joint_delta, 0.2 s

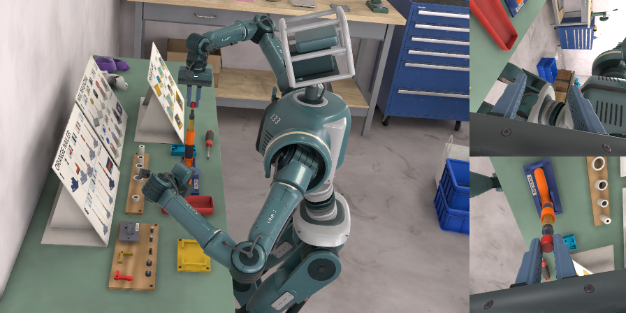R joints 135 50 -119 112 -62 88 138, 397 -225 1088, 0 0 -100, 99 11 0, 16. L joints 28 57 -21 111 -48 87 5, 336 173 1028, -32 -87 -37, -39 -23 89, 55. Torso joints 382. Base. Camera 168 1683 1961, 3 -87 -48, -99 -9 11

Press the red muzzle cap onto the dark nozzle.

R488503495510487486505484 B500500500
